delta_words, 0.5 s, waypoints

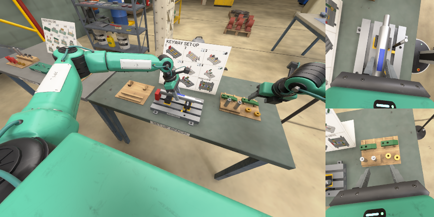R 454 390 373, 14 88 45, 96 0 -29, 60. L 90 475 476, 39 91 -15, -36 0 -93, 32. Base. Camera 562, 0 78 63, 100 0 0

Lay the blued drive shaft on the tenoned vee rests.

R near 1 L left 7 down 15 tipaway 0 close 10
